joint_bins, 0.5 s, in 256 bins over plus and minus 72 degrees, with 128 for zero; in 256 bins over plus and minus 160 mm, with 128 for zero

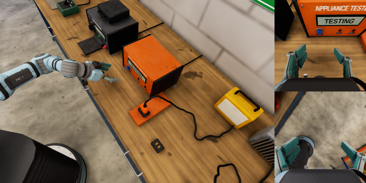R joints 68 21 46 9 -115 -16, 521 -387 867, 0 0 -100, 0 -100 0, 120. L joints 20 67 118 32 -98 58, 428 523 953, 53 53 -66, 70 -71 0, 85. Torso joints 227. Camera 617 54 1603, -6 51 -86, 98 18 4

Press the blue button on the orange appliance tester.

128 128 128 128 128 128 255 129 127 127 127 127 126 180 128
